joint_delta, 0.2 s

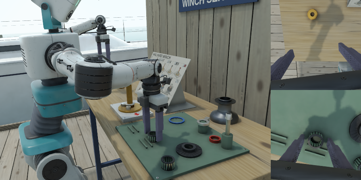R joints 109 96 -117 128 -97 85 -149, 300 -406 26, 0 0 -100, 3 -100 0, 65. L joints 109 64 -89 93 -80 108 -149, 450 379 219, 0 0 -100, 0 -100 0, 128. Torso joints 365. Base. Camera -129 -1034 429, 48 83 -28, 86 -51 -5

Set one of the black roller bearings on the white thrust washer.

R494499496498494490500468 B500500500
